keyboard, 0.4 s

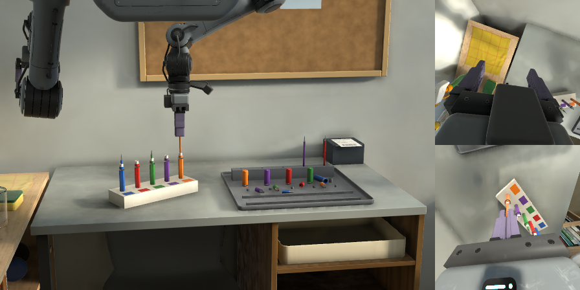R -117 395 1861, -1 100 0, 15 0 -99, 5. L -547 253 1868, -24 90 37, 94 13 30, 94. Base. Camera 579, 0 23 97, 100 0 0

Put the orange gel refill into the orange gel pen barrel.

R> f44 w1 x1
